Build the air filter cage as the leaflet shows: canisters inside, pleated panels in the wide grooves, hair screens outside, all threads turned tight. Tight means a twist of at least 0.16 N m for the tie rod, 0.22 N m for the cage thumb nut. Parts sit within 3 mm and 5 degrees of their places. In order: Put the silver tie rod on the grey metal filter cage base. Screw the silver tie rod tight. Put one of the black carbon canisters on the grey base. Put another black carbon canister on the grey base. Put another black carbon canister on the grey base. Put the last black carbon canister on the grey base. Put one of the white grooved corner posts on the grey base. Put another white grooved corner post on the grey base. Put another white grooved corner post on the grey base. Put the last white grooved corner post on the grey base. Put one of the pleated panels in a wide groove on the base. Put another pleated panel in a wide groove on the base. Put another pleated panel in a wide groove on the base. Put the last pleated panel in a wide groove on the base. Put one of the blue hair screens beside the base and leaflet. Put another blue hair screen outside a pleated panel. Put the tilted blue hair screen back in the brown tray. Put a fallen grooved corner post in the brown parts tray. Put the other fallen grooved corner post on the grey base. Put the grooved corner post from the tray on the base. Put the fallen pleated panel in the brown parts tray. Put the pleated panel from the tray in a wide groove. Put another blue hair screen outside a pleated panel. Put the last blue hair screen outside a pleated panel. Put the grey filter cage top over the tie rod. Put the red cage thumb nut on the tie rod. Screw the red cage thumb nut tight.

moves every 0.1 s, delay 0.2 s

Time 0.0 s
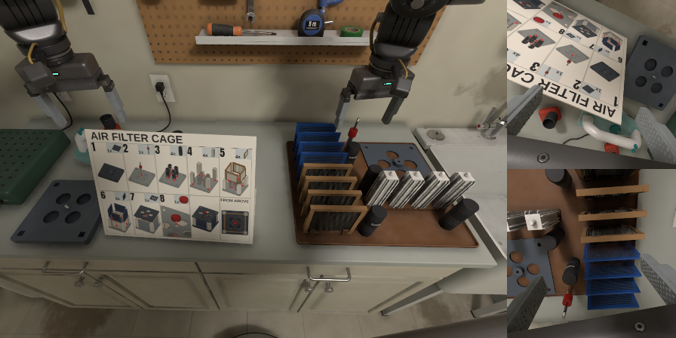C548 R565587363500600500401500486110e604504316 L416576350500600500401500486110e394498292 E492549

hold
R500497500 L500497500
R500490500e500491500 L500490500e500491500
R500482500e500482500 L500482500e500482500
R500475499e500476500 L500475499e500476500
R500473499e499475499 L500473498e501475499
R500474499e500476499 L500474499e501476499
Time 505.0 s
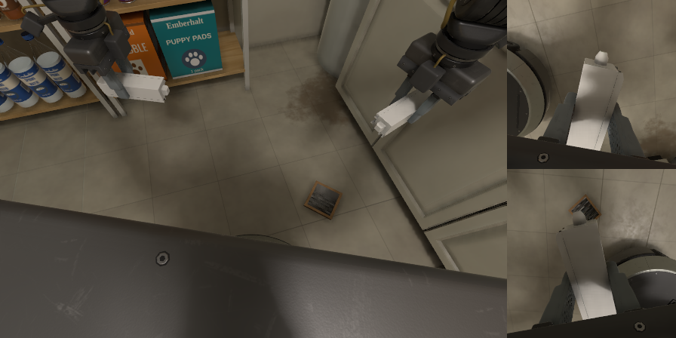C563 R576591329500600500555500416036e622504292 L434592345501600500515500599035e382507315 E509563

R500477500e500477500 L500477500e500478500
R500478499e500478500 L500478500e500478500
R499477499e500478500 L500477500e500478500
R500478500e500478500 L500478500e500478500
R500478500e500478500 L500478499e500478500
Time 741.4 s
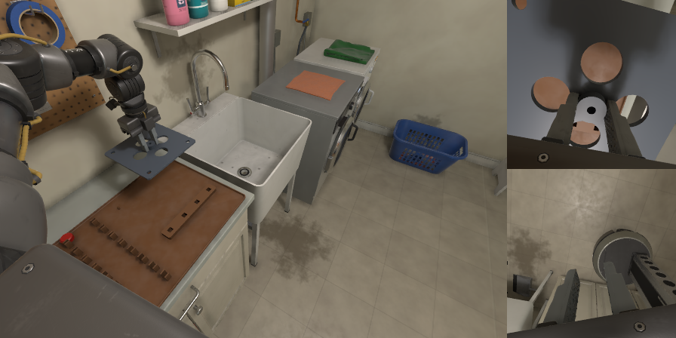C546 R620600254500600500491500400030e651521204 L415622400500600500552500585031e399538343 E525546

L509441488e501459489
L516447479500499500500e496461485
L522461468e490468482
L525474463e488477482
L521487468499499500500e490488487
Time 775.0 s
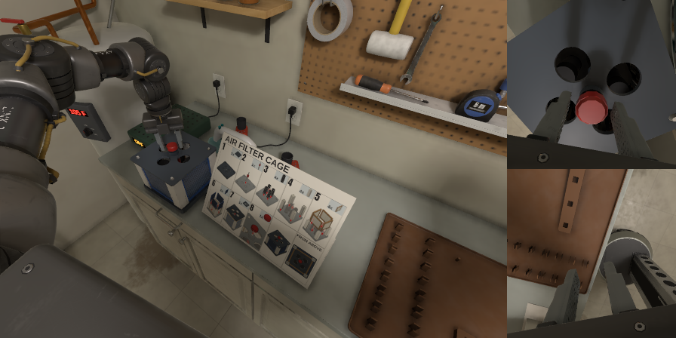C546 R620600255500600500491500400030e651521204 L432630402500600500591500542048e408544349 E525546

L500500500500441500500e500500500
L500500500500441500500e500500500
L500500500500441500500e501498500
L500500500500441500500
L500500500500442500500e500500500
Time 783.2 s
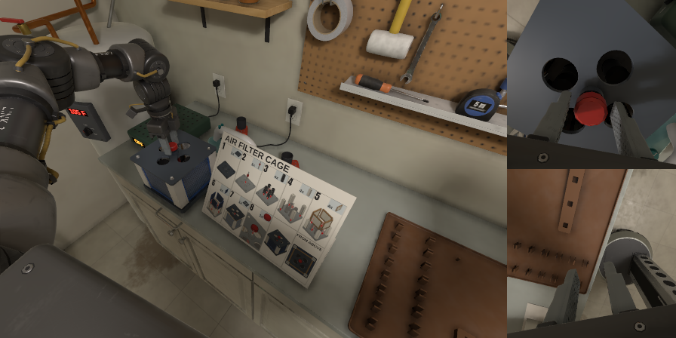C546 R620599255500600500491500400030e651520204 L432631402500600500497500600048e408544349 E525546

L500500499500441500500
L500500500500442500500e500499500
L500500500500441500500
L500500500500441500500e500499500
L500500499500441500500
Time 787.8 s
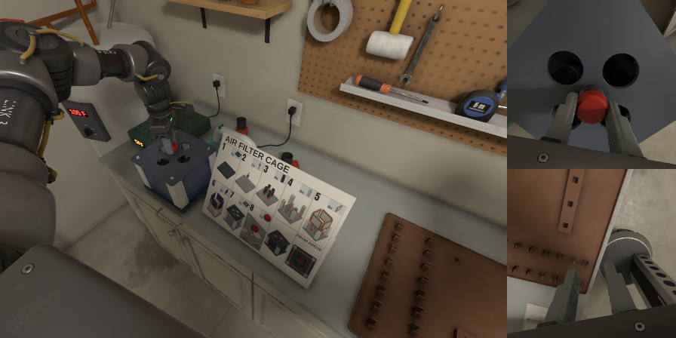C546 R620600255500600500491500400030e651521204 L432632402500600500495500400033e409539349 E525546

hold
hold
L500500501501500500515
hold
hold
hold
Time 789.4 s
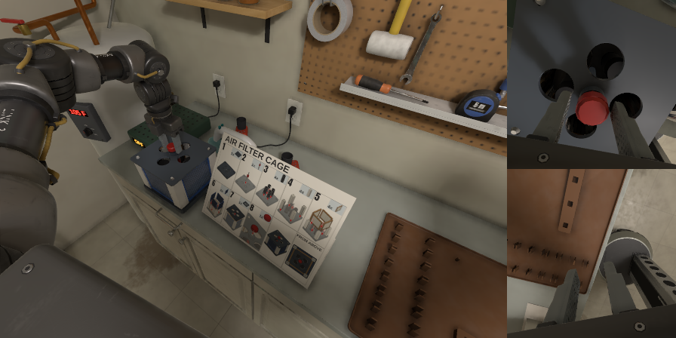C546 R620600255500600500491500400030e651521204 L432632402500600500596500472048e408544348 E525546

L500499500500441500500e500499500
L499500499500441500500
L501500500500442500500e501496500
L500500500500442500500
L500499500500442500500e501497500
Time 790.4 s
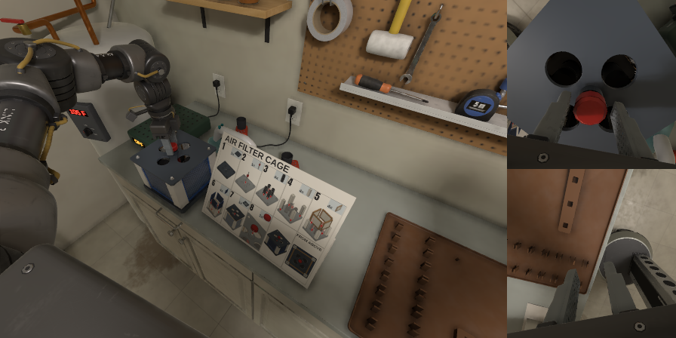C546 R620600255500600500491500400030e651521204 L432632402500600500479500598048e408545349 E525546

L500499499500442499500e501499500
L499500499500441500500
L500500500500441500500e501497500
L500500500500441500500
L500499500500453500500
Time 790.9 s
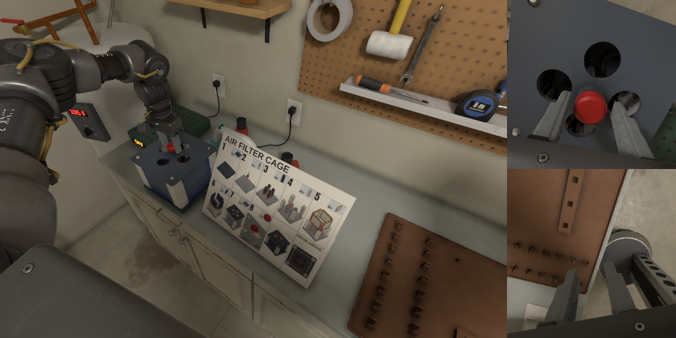C546 R620600255500600500491500400030e651521204 L432632402500600500405500531048e408545349 E525546

L500500500500475500500
hold
L500500500
L500500500500501500475
hold
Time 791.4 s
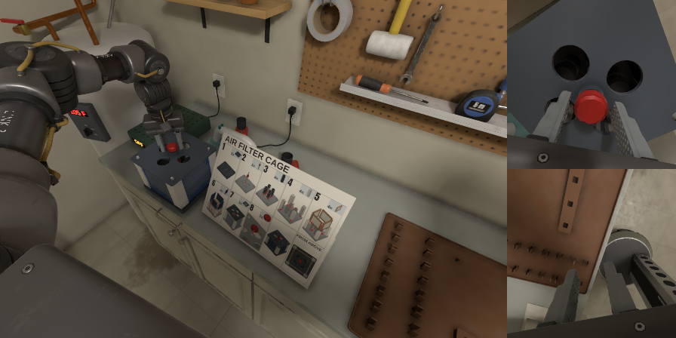C546 R620600255500600500491500400030e651521204 L432632402500600500402500479048e408546349 E525546

hold
hold
hold
hold
L499500499500523500500e502493500
L499500499500546500500
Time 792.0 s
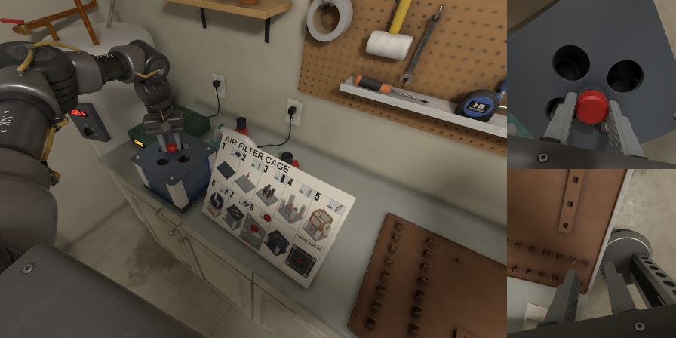C546 R620600255500600500491500400030e651521204 L432632402500600500402500480035e408546349 E525546

L499500499500558500500
L499500500500559500500
L499500500500558500500
L499500500500559500500
L498500500500559500500
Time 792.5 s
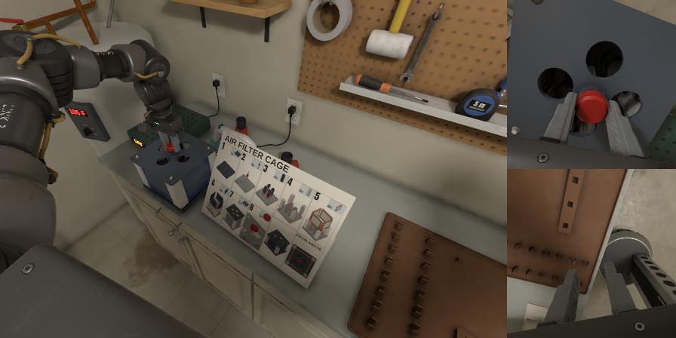C546 R620599255500600500491500400030e651520204 L432631402500600500424500565035e408541349 E525546

L498500500500559500500e500498500
L498500500500559500500
L498500500500559500500e500499500
L498500501500559501500
L498500501500559501500e500501500
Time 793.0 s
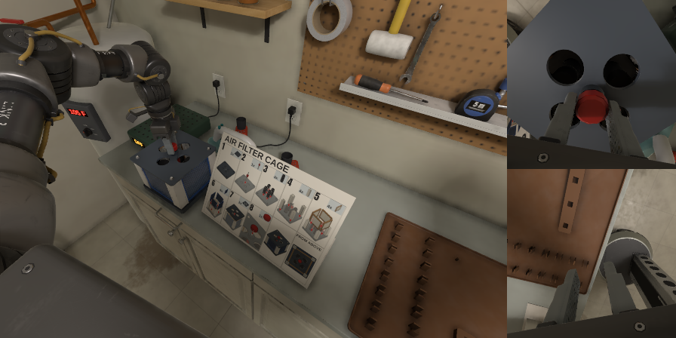C546 R620600255500600500491500400030e651521204 L432632402501600500518500598035e409540349 E525546

L498500501500559500500
L498500501500559500500e500500500
L498500502500559500500e500501500
L498499502501559500500
L498499502501559500500e500499500
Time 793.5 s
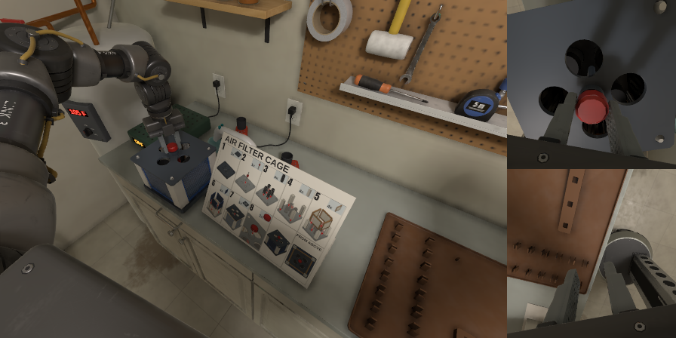C546 R620600255500600500491500400030e651521204 L432632401500600499594500534035e409540349 E525546

L499499502501559500500
L499499502501559500500e499502500
L499499502501559500500
L499499502501559500500e497502499
L500499502501559500500
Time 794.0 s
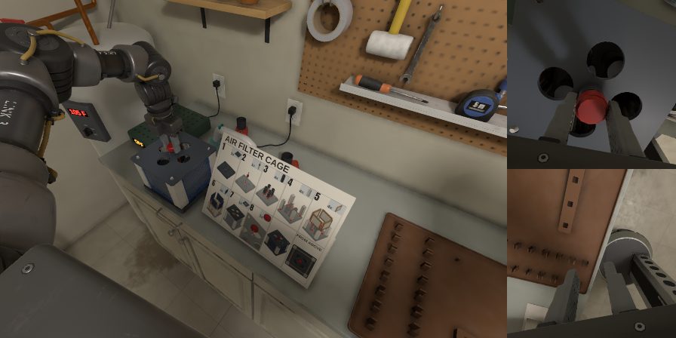C546 R620600255500600500491500400030e651521204 L432632401500600499577500437035e409540349 E525546

L500499502501559500500e499502500
L500499501501555500500
L500499501500535500500
L500499501500515500500
hold
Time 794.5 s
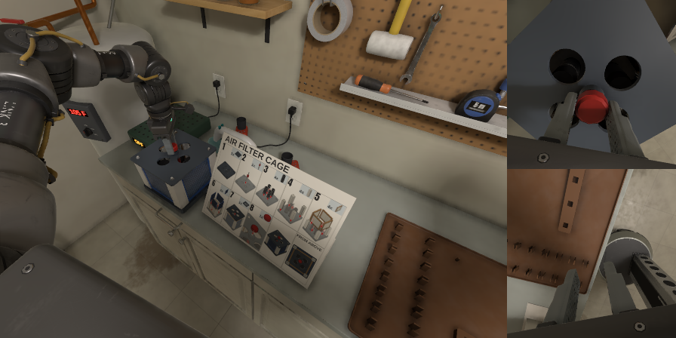C546 R620600255500600500491500400030e651521204 L432632401500600500496500400035e410540349 E525546

hold
L500499500500499500513
hold
hold
L500500500
L500500500500496500500
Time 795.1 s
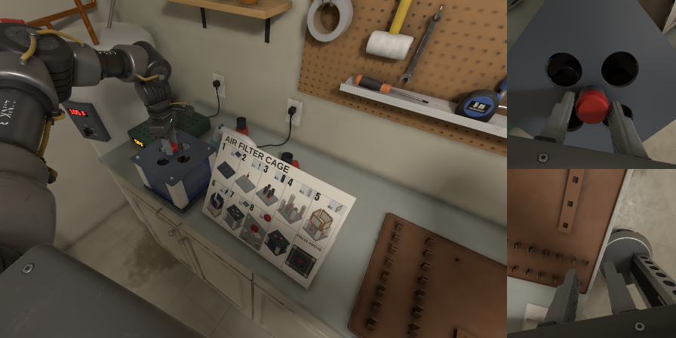C546 R620600255500600500491500400030e651521204 L432632402500600500494500400048e410540349 E525546

L500500500500477500500
L500500500500456500500
L500501500500445500500
L500500500500442500500
L499500499500441500500
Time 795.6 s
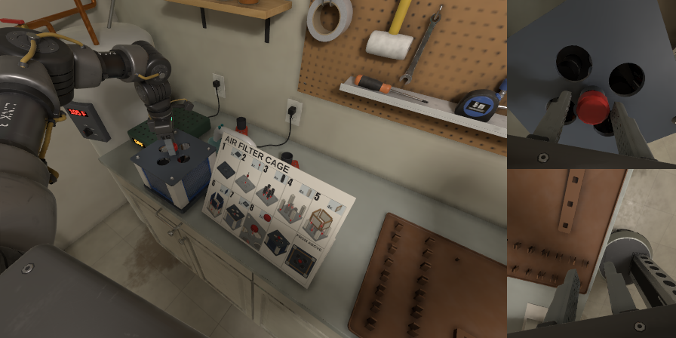C546 R620600255500600500491500400030e651521204 L432632402500600500543500410048e409542349 E525546

L500500499501441500500
L500500500501441500500e498501499
L500500500500441500500
L500499500500441500500e503498501
L500500500500442500500e500498500
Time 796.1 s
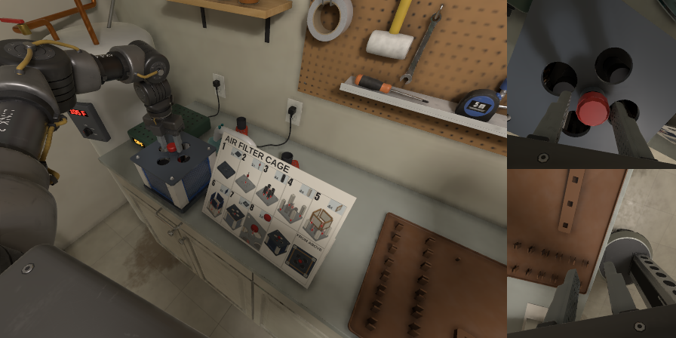C546 R620599255500600500491500400030e651520204 L432631402500600500600500492048e408545349 E525546

L501500500500442500500e500498500
L500500499500441500500e500501500
L500499500500441500500e500499500
L499500500500441500500
L500500500500441500500e500500500
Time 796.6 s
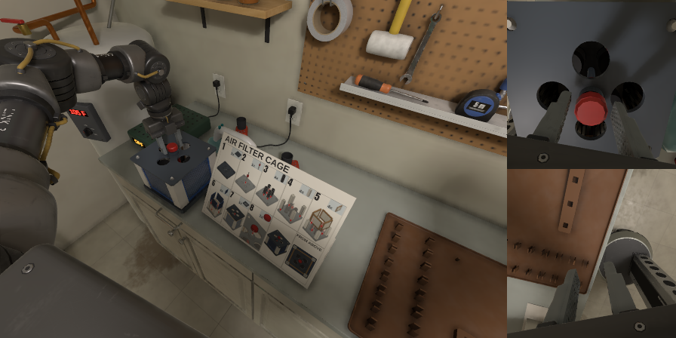C546 R620600255500600500491500400030e651521204 L432632402500600500558500582048e408545349 E525546

L500500500500441500500e500500500
L501500500500442500500e501496500
L500500499500442500500
L500499499500442500500e500499500
L500500500500442499500
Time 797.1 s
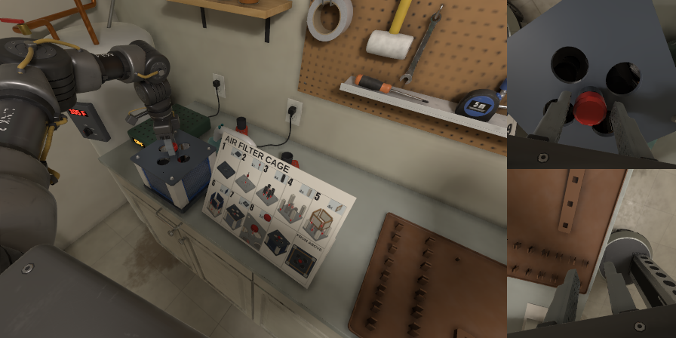C546 R620600255500600500491500400030e651521204 L432632402500600500459500591048e408544349 E525546

L500500500500441499500e501498500
L499501500500441500500
L500499500500441500500e501497500
L500499500500445500500
L500499500500465500500
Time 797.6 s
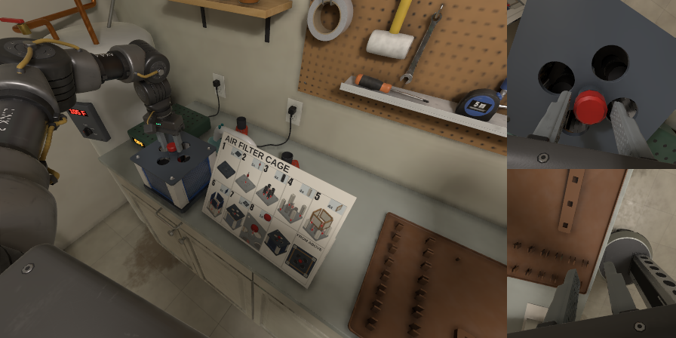C546 R620599255500600500491500400030e651521204 L432632402500600500401500511048e408544349 E525546

L500500500500486500500
hold
L500500500500500500475
hold
L500500499
hold
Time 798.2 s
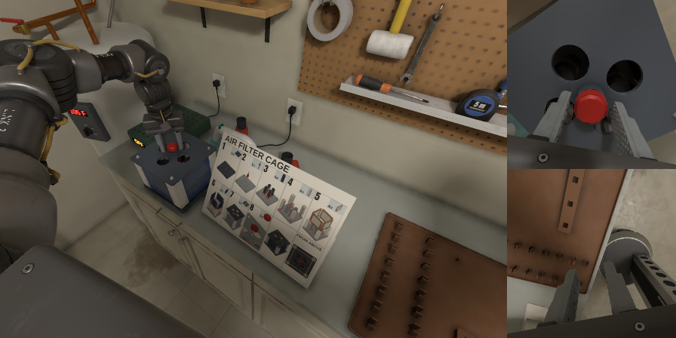C546 R620599255500600500491500400030e651521204 L432632402500600500402500479048e408545349 E525546

hold
hold
hold
hold
L499501500500523500500
L499501500500546500500
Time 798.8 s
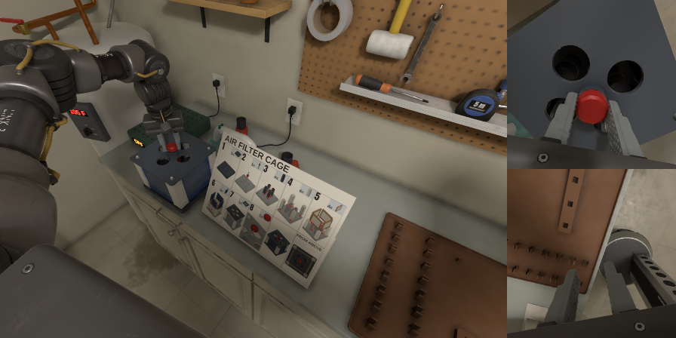C546 R620600255500600500491500400030e651521204 L432632402500600500402500479034e407545348 E525546

L499501500500558500500e502491500
L499500500500559500500
L499500500500559500500
L499500500500559500500
L498500500500559500500
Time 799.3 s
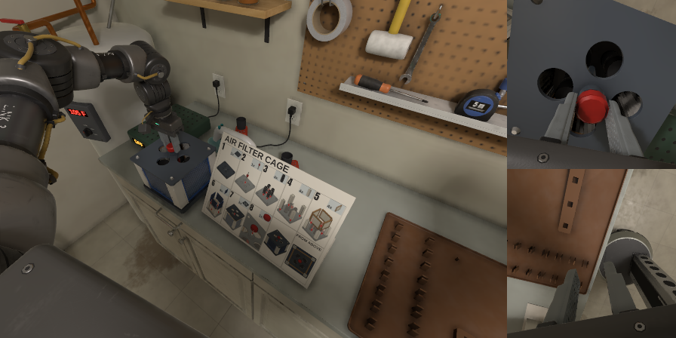C546 R620600255500600500491500400030e651521204 L432632402500600500425500566034e408542349 E525546

L498500500500559501500e503498501
L498500500500558501500
L498500500500558501500e499503500
L498500501500559500500
L498500501500559500500
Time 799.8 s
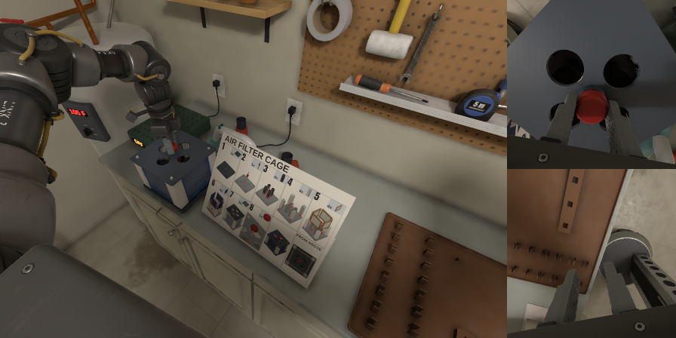C546 R620600255500600500491500400030e651521204 L432632402500600500518500598034e409540349 E525546

L498500501500559500500e501498500
L498500501501557501500e499502500
L498500502501544501500
L498500502501530500500
L498500502500522500500
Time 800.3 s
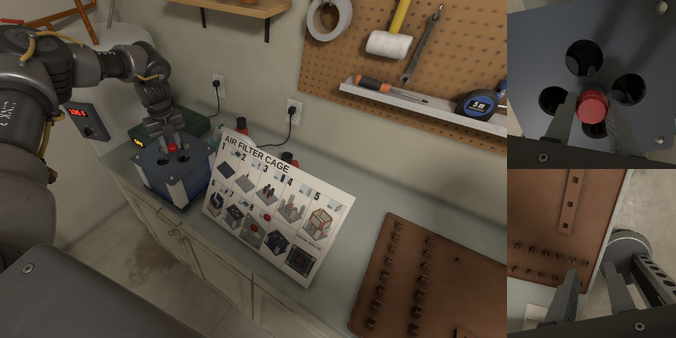C546 R620600255500600500491500400030e651521204 L432632401500600500591500542034e409541349 E525546

L498500502500519500500e500501500
L498500502500519500500
L499500502501522500500
L499500502501535500500e500500500
L499500502501549500500
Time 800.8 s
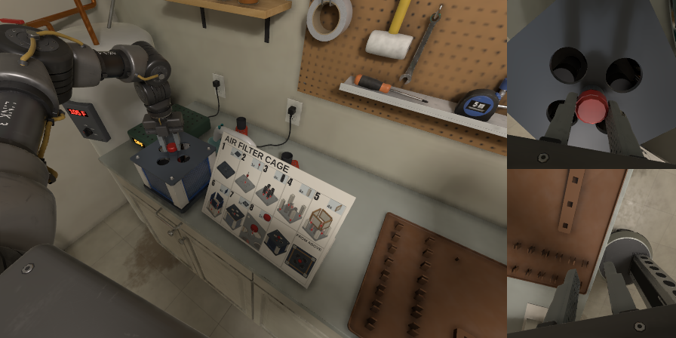C546 R620600255500600500491500400030e651521204 L432632401500600499600500505034e409540349 E525546

L499500502501556500500e499502500
L499500502501558500500
L499500502500559500500e500500500
L500500502500560500500
L500500501500559500500e500500500
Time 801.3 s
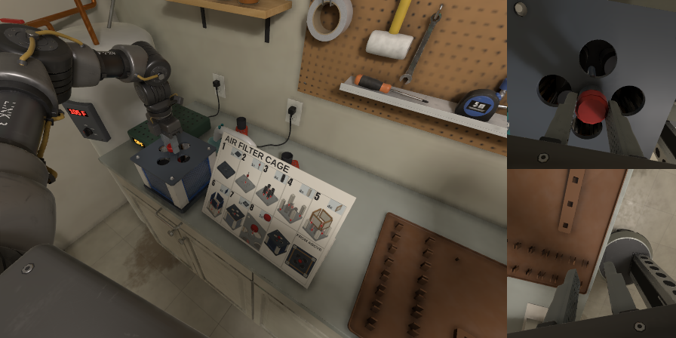C546 R620600255500600500491500400030e651521204 L432632401500600500562500422034e409540349 E525546

L500500501500555500500
L500500501500536500500
hold
hold
hold
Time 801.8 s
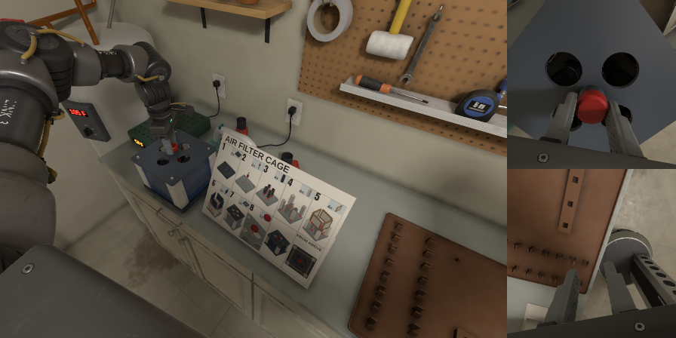C546 R620600255500600500491500400030e651521204 L432632402500600500494500400034e410539349 E525546

hold
hold
L500500501500500500514
hold
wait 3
L500500499
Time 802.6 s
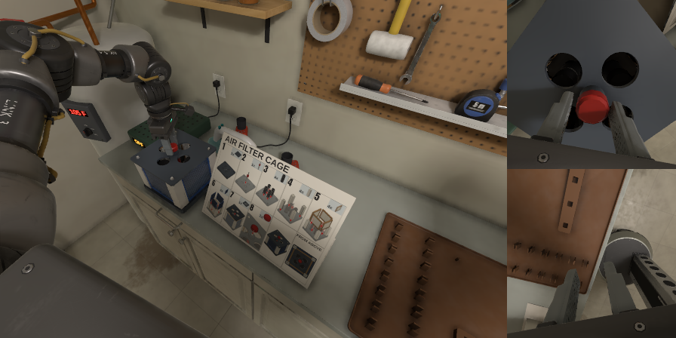C546 R620600255500600500491500400030e651521204 L432632402500600500494500400048e410539349 E525546

L500500499500488500500
L500500499500466500500
L500500500500449500500
L499500500500442500500
L499500500500441500500
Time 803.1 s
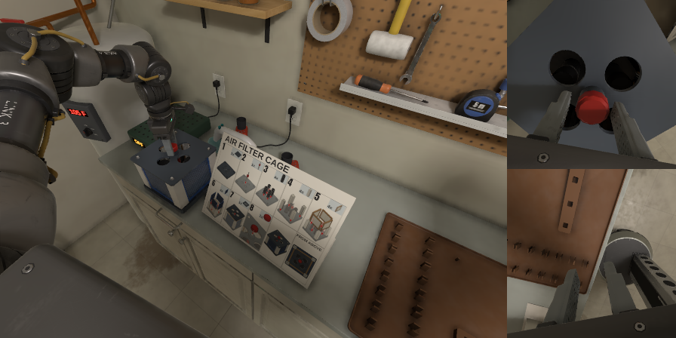C546 R620600255500600500491500400030e651521204 L432632402500600500524500403048e409541349 E525546

L499500500500441500500
L500500500500442500500e499505500
L501500500500442500500
L501500499500442501500e500500500
L500500499500441501500e501497500
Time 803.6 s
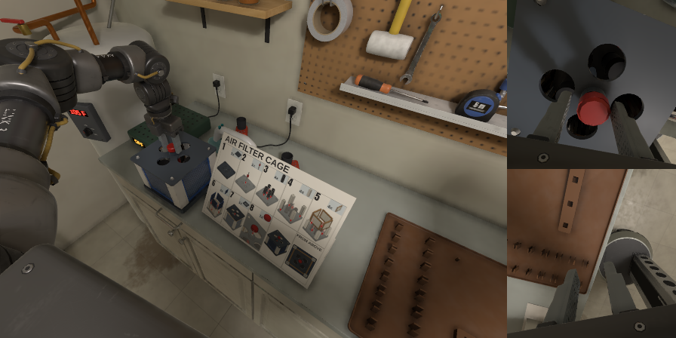C546 R620600255500600500491500400030e651521204 L432632402500600500596500471048e408545349 E525546

L500499500500441500500
L500500500500441500500e500499500
L500500500500441500500e500498500
L500500500500441500500
L500500500500442500500e500501500
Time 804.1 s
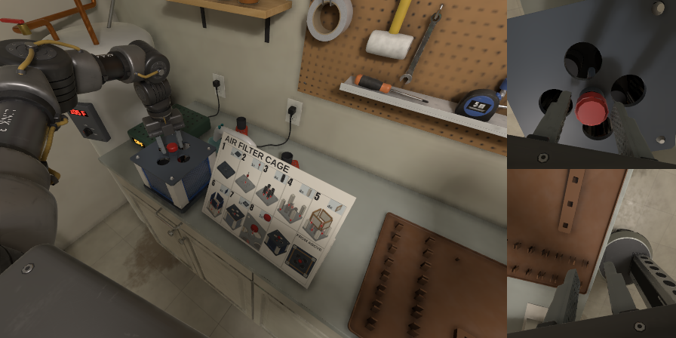C546 R620600255500600500491500400030e651521204 L432632402500600500573500568048e408544349 E525546

L499500500500442500500
L501499500500442500500e501497500
L500500499500441500500
L500499500500442500500e501497500
L499500500500442500500
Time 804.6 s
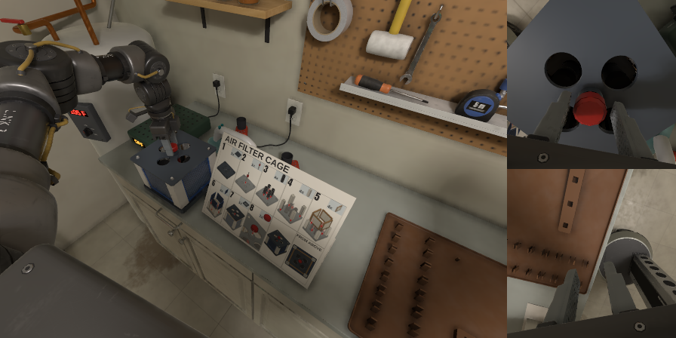C546 R620600255500600500491500400030e651521204 L432632402500600500478500598048e408545349 E525546

L500500500500441500500e500498500
L500500499500441500500
L500500500500441500500e500498500
L499500500500441500500
L500499500500454500500
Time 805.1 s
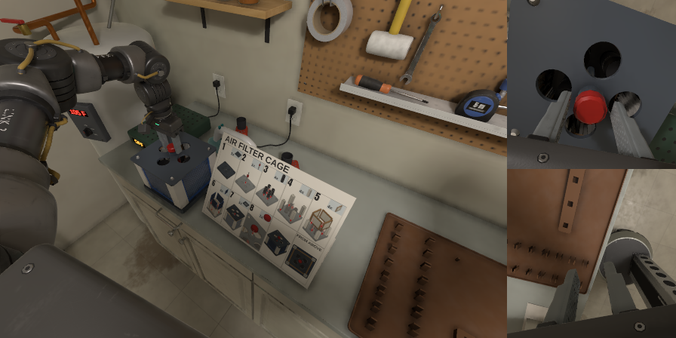C546 R620600255500600500491500400030e651521204 L432632402500600500405500531048e408545349 E525546

L500500499500476500500
hold
hold
L500500500500500500475
hold
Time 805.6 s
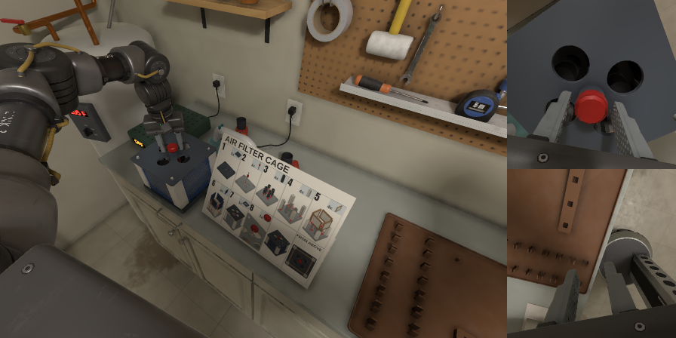C546 R620600255500600500491500400030e651521204 L432632402500600500402500479048e408546349 E525546

L500501500
hold
hold
hold
hold
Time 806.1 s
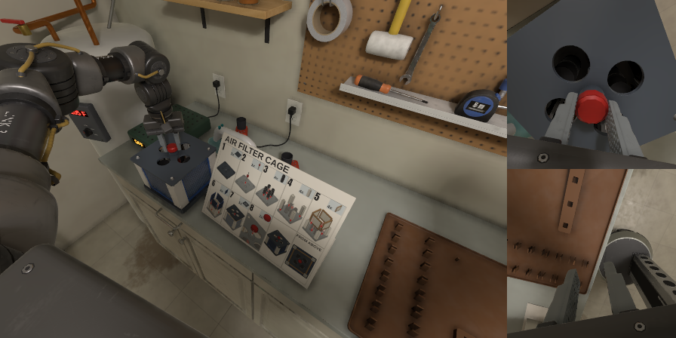C546 R620600255500600500491500400030e651521204 L432632402500600500402500479033e408546349 E525546

hold
L499501500500523500500e501495500
L499501500500546500500
L499501500500558500500
L499501500500559500500e503490500
L499501500500560500500
L498500500500557500500
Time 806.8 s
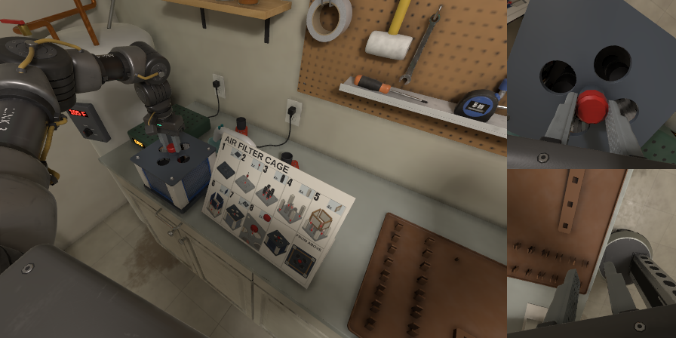C546 R620600255500600500491500400030e651521204 L432632402500600500412500548034e408543349 E525546

L499500500500498500500
L499500501500475500500
R499500500
hold
hold
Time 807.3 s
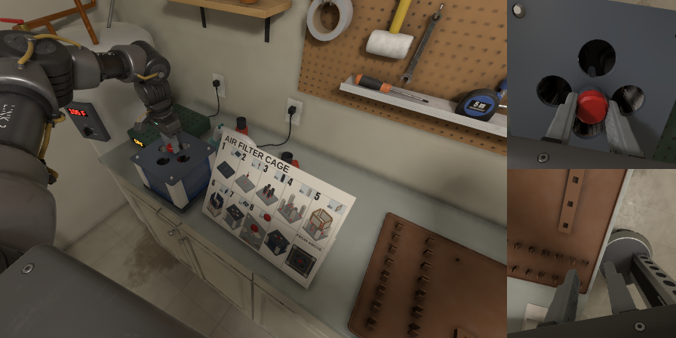C546 R620600255500600500491500400030e651521204 L432632402500600500423500564033e408542349 E525546

L499500500500507500500
L499500500500514500500
L499500500500518500500
L499500500500519500500e502494500
L499500500500520500500
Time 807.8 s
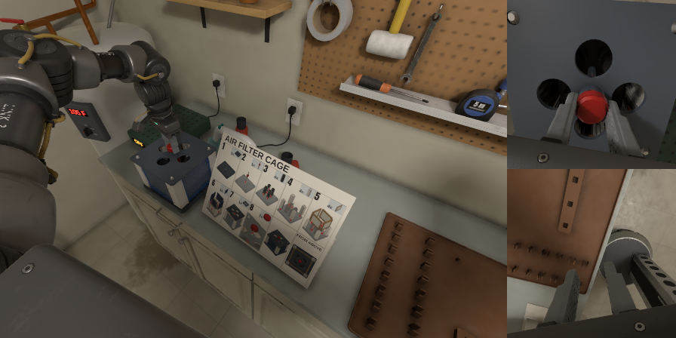C546 R620600255500600500491500400030e651521204 L432632402501600500433500574033e408542349 E525546

L499500501500520500500
L499500501500519500500e500501500
L499500501500519500500
L499500501500519500500
L499500501500519500500
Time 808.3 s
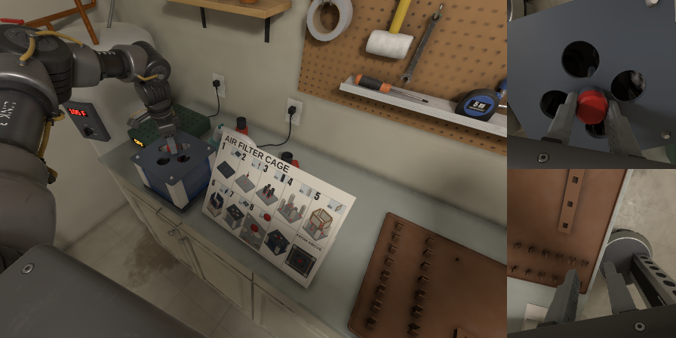C546 R620600255500600500491500400030e651521204 L432632402501600500461500592033e409540349 E525546

L499500501500519500500
L499500501500519500500
L499500501500520500500e499503500
L499500501500520500500
L499500501500520500500
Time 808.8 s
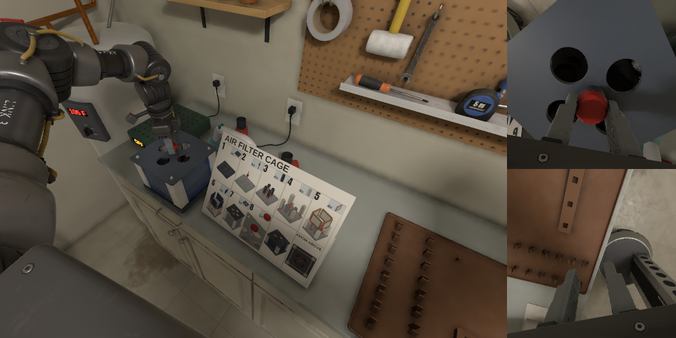C546 R620600255500600500491500400030e651521204 L432632402500600500492500600033e409540349 E525546

L499500501500519500500
L499500501500519500500
L499500501500519500500e499503500
L499500501500515500500
L499500501500510500500
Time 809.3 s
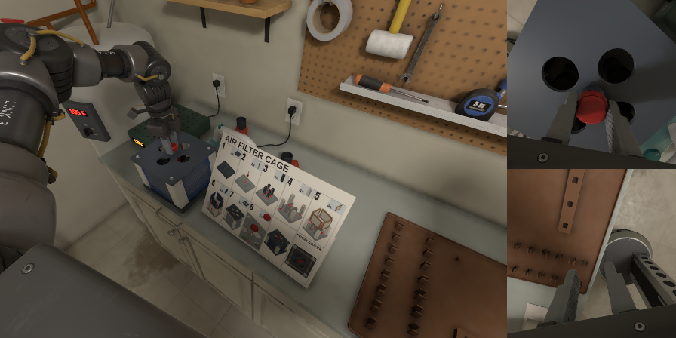C546 R620600255500600500491500400030e651521204 L432632402500600500524500597033e409540349 E525546

L499500501500508500500
L499500501500508500500
L499500501500507500500
L499500501500507500500
hold
